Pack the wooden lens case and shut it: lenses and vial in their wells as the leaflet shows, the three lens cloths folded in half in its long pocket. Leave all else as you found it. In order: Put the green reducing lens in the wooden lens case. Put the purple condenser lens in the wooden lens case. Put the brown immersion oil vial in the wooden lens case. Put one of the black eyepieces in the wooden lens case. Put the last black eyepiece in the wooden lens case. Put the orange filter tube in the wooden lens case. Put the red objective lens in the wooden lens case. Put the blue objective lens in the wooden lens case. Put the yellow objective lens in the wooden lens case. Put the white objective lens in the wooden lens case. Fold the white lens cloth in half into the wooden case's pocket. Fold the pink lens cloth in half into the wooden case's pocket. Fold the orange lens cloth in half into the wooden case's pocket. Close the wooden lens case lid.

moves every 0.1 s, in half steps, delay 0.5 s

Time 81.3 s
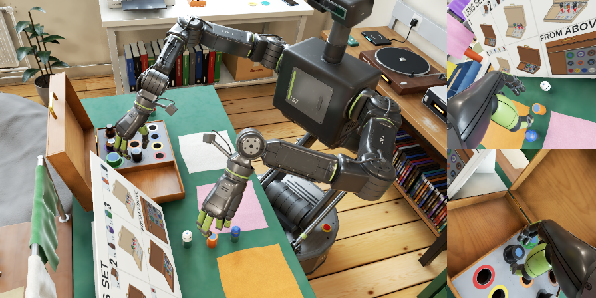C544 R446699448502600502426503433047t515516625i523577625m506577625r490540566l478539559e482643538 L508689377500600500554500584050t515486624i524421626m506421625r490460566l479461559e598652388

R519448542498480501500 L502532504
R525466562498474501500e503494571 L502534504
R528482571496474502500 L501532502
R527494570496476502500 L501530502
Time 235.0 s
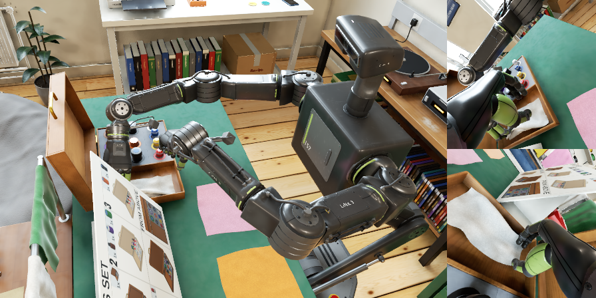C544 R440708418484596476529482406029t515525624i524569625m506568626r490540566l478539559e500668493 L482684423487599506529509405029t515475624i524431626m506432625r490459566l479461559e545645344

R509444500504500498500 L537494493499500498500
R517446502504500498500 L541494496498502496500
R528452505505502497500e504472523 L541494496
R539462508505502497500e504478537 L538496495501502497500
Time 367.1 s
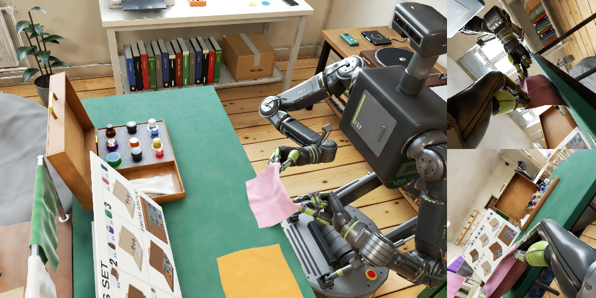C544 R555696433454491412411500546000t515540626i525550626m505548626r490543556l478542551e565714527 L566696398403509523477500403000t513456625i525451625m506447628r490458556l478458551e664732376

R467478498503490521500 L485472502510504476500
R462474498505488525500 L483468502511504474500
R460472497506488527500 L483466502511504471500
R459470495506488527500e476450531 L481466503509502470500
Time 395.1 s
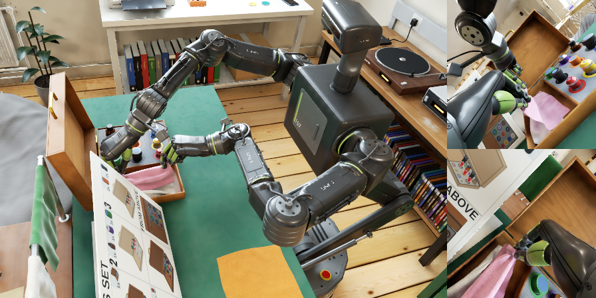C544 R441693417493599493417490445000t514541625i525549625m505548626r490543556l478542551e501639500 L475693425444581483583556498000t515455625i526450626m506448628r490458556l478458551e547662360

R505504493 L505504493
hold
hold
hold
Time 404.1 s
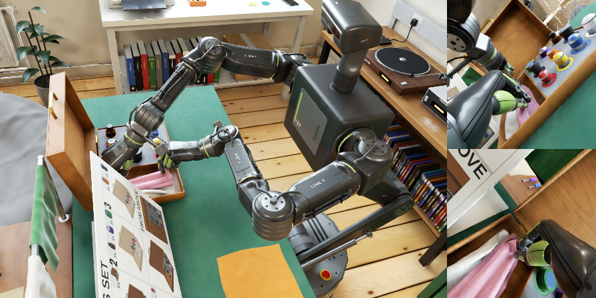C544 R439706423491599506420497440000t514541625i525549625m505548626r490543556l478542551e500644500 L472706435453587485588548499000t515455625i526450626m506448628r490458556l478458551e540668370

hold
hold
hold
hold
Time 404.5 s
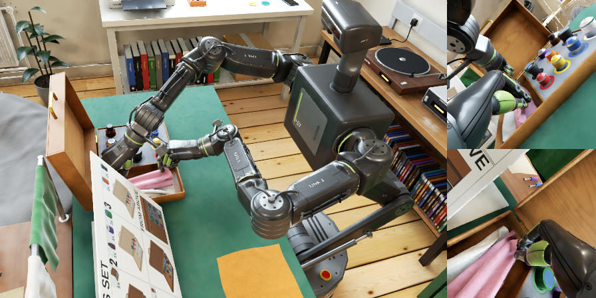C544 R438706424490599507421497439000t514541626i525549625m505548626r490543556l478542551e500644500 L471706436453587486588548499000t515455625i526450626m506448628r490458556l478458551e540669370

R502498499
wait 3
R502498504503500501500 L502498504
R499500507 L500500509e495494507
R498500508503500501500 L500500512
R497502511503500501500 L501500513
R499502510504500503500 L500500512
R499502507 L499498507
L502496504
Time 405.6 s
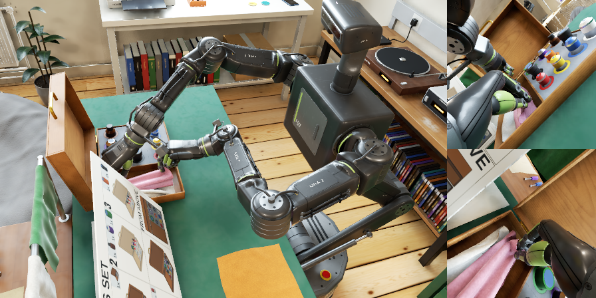C544 R438706424490599509421497439000t514541626i525549625m505548626r490543556l478542551e500644500 L471706437453587486588548499000t515455625i526450626m506448628r490458556l478458551e540668371

hold
hold
L503498501
Lt502483494
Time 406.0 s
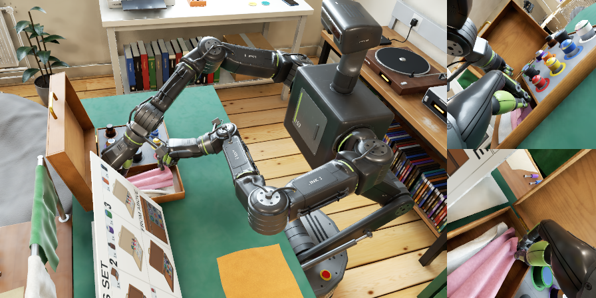C544 R437707426489599511421498439000t514541626i525549625m505548626r490543556l478542551e500644501 L470707439453587486588548499000t515455625i526450626m506448628r490458556l478458551e538668373

Rt502511496i498498499m501499498r500499502l500499501 Lt501490496i497504498m500506495r500500502l500501501
Rt501498498i499507500m501509499r500499503l501499503 Lt500505499i498495500m500496497r500501506l501501503
Rt501489499i500513500m501515500r500498508l501497506 Lt500515500i499487501m500488499r500503506l501502507
Rt500487499i500513499m500515500r500498507l501498507 Lt500517499i499489499m499489498r500502507l501501505
Ri500511500 Lt500514499i499489499
Rt500496500i500505500r500499503l500500502 Lt500506500i499495500m500498500r500499503l500500502
Ri500501500m500501500l500500501 Lr500500502
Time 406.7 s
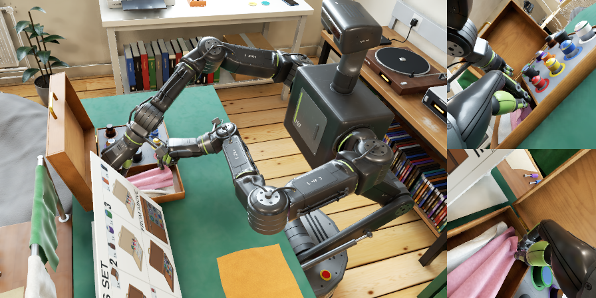C544 R437707426489599511421498439000t515541625i524551626m506550625r490542558l478541552e500644501 L471707439453587486588548499000t515454625i525448626m507446627r490458558l478459552e538668373

Rr500500501 Li500501500l500500502
Lt500504501
hold
hold
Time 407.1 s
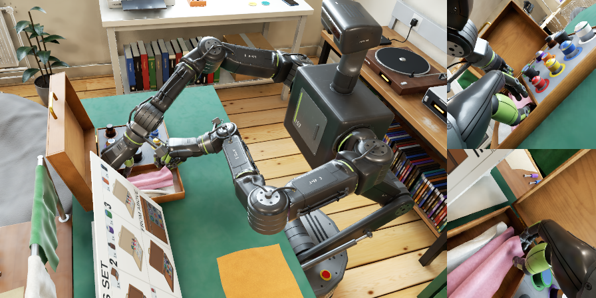C544 R437707426489599511421498439021t515529624i524565625m506565625r490540565l479539559e500644501 L471706439453587486588548499019t515469623i524435625m506435625r490460565l479460558e538668373

Lt500504501
Lt500505501
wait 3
Lt500505500
hold
hold
Lt500506501
R503496501
R500490500500498500500 L507496501
R500482500 L512488500497502499500
R500470500497496499500 L516478500497506499500
R500460500496494500500 L522468499497508499500
R504456503496494500500 L525462495496508497500t500499500
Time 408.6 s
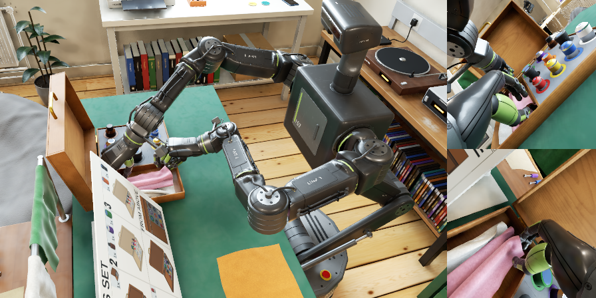C544 R437707426489599511421498439021t515529624i524565625m506565625r490540566l479539559e500644501 L470706439453587486588548500019t515470624i524436625m506436626r490460566l479460559e538668373

R513456502496492500500 L526460493496508497500t500497500
R518456504496492500500 L526462490496506497500t500496500e513468482
R520456503496492500500 L526464490496506497500
R521458505496494500500 L525464488495508496500
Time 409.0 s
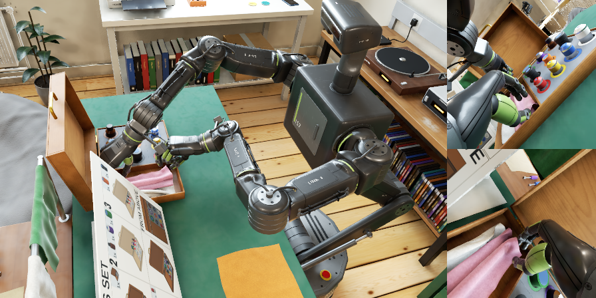C544 R437703426489599509422497437021t515529624i524565625m506565625r490540566l479539559e500643502 L473703439453587486588547496024t515475625i524436625m506436626r490460566l479460559e539666371

R521460505497494499500 L526466490497508495500
R518462504497494499500 L524468489498506496500
R515470503497494499500 L520474491497506499500
R510478501 L515482494497504499500
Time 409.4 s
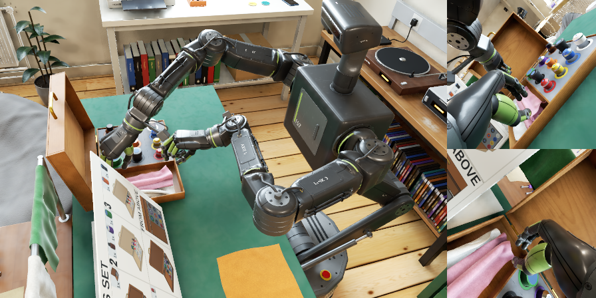C544 R439694427488599506426495433021t515529624i524565625m506565625r490540566l479539559e500639507 L478695438454587486589545490021t515472625i524436625m506436626r490460566l479460559e542659367

R507484501498498501500 L508486498
L504492500499502498500
hold
hold
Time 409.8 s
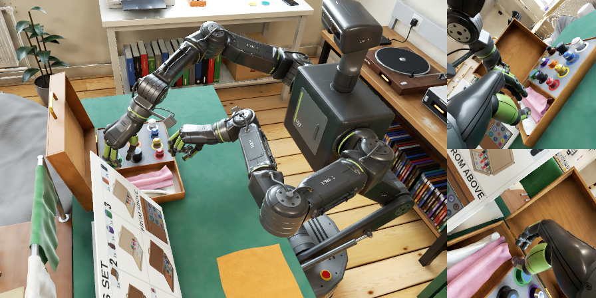C544 R443686427488599503429494430021t515529624i524565625m506565625r490540566l479539559e501636511 L483689435455588486589543485020t515471625i524436625m506436626r490460566l479460559e545655363

B499500500
B493502500
B480505500
R507494501500500500500 B466508500
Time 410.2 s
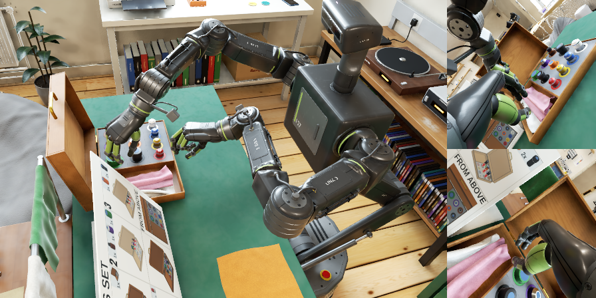C544 R444684427488599502430493429021t515529624i524565625m506565625r490540566l479539559e501635512 L485687435456589486589542482020t515471625i524436625m506436626r490460566l479460559e546654362

B454511500
B445513500
B441515500
B442514500
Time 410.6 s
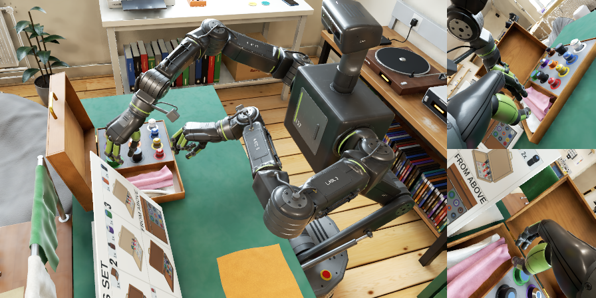C544 R445685427489599502430493429021t515529624i524565625m506565625r490540566l479539559e505635512 L486687435456589486589542482020t515471625i524436625m506436626r490460566l479460559e550654362

B447513500
B455511500
B467508500
L497500499 B480505500
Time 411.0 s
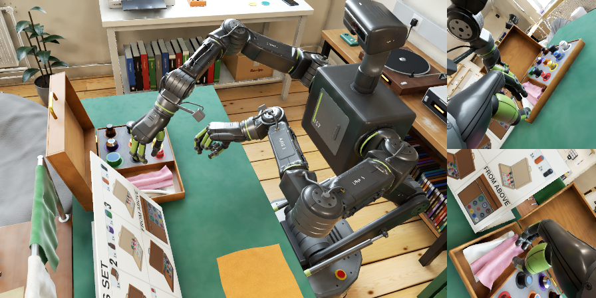C544 R467683429488599501430493429021t515529624i524565625m506565625r490540566l479539559e527635514 L508686437455588486589542482020t515471625i524436625m506436626r490460566l479460559e572654364

hold
hold
hold
hold
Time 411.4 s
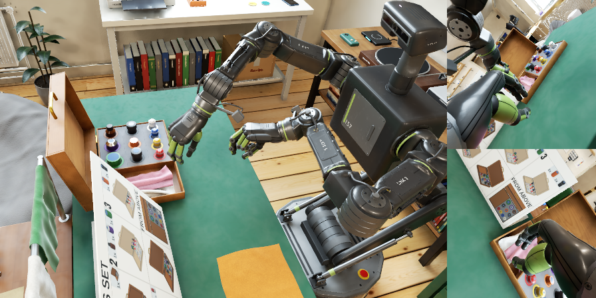C544 R490683430488599502430493429021t515529624i524565625m506565625r490540566l479539559e547635515 L530686438455588486589542482020t515471625i524436625m506436626r490460566l479460559e592654365

hold
R505494502t500503500i500497500m500497500 L508496489500504500500t500495500i500503501m500504500
Rt500505500i500495500m500496500 L506500474498510496500t500494500i500504501m500506500
Rm500496500 L506504453497518495500t500494500i500505500m500506500
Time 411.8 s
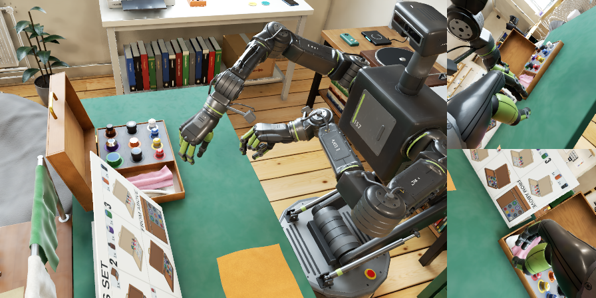C544 R492684430489599502430493429021t515529624i524565625m506565625r490540566l479539559e549635515 L533687437456589486589542482020t515471625i524436625m506436626r490460566l479460559e594654365

R504500498t500504500i500495500m500496500 L510504440496524493500t500494499i500507499m500506499
R511500496500498500500t500504500i500495500m500496500 L513504429495528491500t500494499i500507499m500506499
R524500494500494500500t500504500i500495500m500496500 L514504426497530490500t500495500i500506500m500505500e586498436
R538502490497488499500t499504500i500495500m500496500 L512504427497530490500i500505500m500504500e583494447
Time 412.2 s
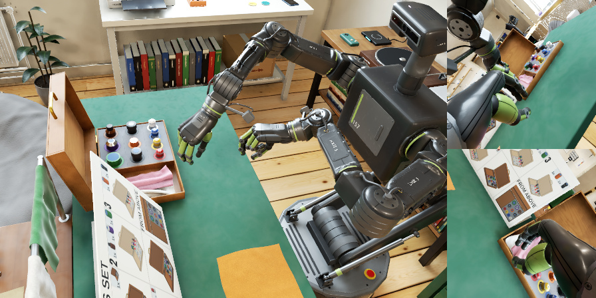C544 R492684430488599501430493429018t515530624i524563625m506563625r490540566l479539559e549635515 L533687436456589487589541480016t515469625i524437626m506438626r490460566l479460559e597654362

R548506487497484499500t499504500i500495500m500496500 L512504427495528491500t500496500i500504500m500503500e579490456
R553508484497482499500t500504500i500496500m500496500 L512504427495528491500t500496499i499503499m500503499
R556510481496482497500t500505500m500495500 L512504427497530490500t501491497i499505498m500505498r500499498l500500498
R555512476496482497500t500503499i499497499m500499499 L510504428497530490500r500500497l501500497
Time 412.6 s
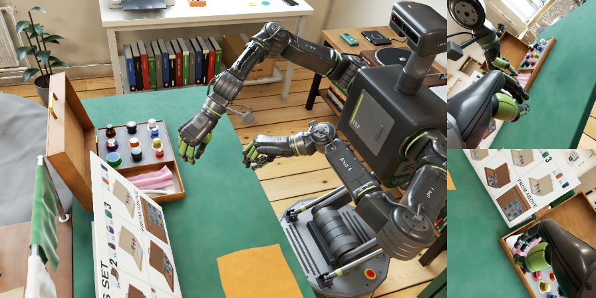C544 R494684430489599502431493428007t516536624i524557625m506558625r490540566l479539559e549635515 L535688423459591492586535463001t515461624i524445625m506445625r490460566l479460559e613655347

R554512474496482497500t501508497i499495498m500497498r500500498l500500499 L506504428496530493500t500496498i500502499m500502499
R553512471497482499500t501513495i498493497m500495497r500500497l501500497 L502506428495530491500t500497499r500500497l500500498
R550514470497482499500t501504499i499498499m500498500r500500497e499504489 L495508429495530491500l500500498
R550514470496480497500r500500497l501501497e498506488 L484512434495530491500t500496499r500499498l500499498
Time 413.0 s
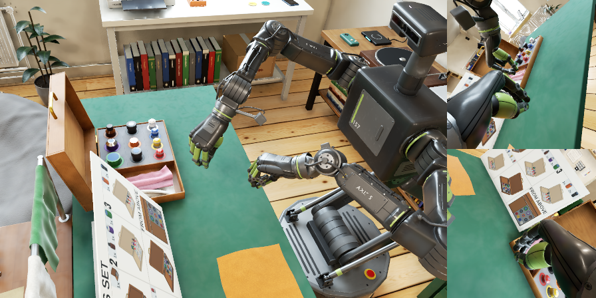C544 R504686426489599498440492420000t515540624i524552626m506553625r490540566l479539559e549635518 L538690407464593497578528445000t515458625i524449625m506449625r490460566l479460559e629654340

R547514469495480498500r500500497 L474514437495530491500i499502500
R549516468495482498500r500501498l500501498 L465514441495532491500r499499499
R549516468497482499500 L462516443495530491500
R548514467497482499500 L458516445495530491500
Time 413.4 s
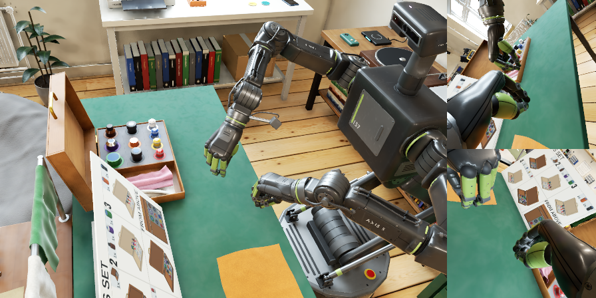C544 R515689420490599495451491413000t515543624i524550625m506551624r490540564l479539557e549636517 L539691391470595502566522429000t515458624i524449625m507449625r491460562l479460556e634656338

R546514463496482497500 L457518446493528492500
R539512463496482497500 L458520453494524494500
R533512464497484499500e500516468 L461524458494522494500
R531510460496484500500e501516465 L467528477497514495500
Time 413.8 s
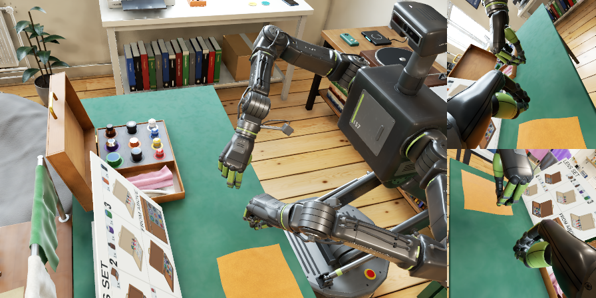C544 R525693412493599491464489408000t515542624i524551625m506552625r490541561l479540555e548639514 L533695377477597506550516415000t515458624i524449626m507449625r490459561l479459555e625660341

R528510455496484500500 L476532497
R526510451497482499500 L484530509
R524512448497482499500 L492522511498500501500
R521510447496486500500 L496512509
